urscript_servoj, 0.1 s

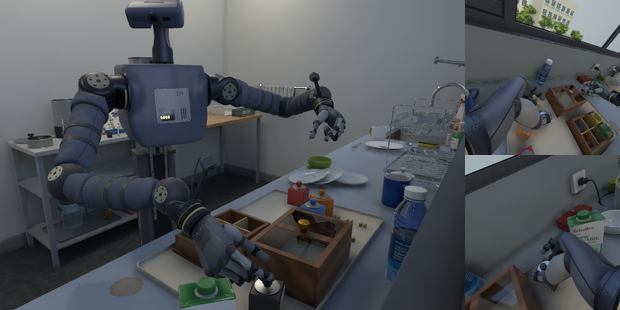R joints 48 26 -48 75 23 -35 97, 752 -105 104, 44 73 -53, 85 -52 0, 24, tips 16 19 124, 15 74 126, 6 43 74, -10 41 66, -21 39 59. L joints -8 74 16 118 95 -43 49, 499 302 245, 17 -80 -58, -98 -21 0, 18, tips 15 -24 125, 15 -70 126, 6 -43 74, -10 -40 66, -21 -39 60. Torso joints 665. Base. Camera 1123 -412 431, -81 53 -26, 54 84 0
servoj([0.8323, 0.4453, -0.8348, 1.3142, 0.4049, -0.6121, 1.6968]) # right
rq_move(191) # right
set_thumb([0.016, 0.019, 0.124]) # right
set_index([0.015, 0.074, 0.126]) # right
set_middle([0.006, 0.043, 0.074]) # right
set_ring([-0.010, 0.041, 0.066]) # right
set_little([-0.021, 0.039, 0.059]) # right
servoj([-0.1464, 1.2911, 0.2782, 2.0539, 1.6612, -0.7483, 0.8593]) # left
rq_move(207) # left
set_thumb([0.015, -0.024, 0.125]) # left
set_index([0.015, -0.070, 0.126]) # left
set_middle([0.006, -0.043, 0.074]) # left
set_ring([-0.010, -0.040, 0.066]) # left
set_little([-0.021, -0.039, 0.060]) # left
set_torso([0.665])
set_base([0.000, 0.000, 0.0000])

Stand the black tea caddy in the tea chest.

servoj([0.8149, 0.4337, -0.8331, 1.2864, 0.3931, -0.5811, 1.6940]) # right
rq_move(209) # right
set_thumb([0.015, 0.023, 0.124]) # right
set_index([0.015, 0.068, 0.125]) # right
set_middle([0.006, 0.044, 0.074]) # right
set_middle([0.006, -0.044, 0.075]) # left
set_ring([-0.010, -0.040, 0.065]) # left
set_little([-0.021, -0.039, 0.059]) # left
set_base([0.000, 0.000, 0.0005])
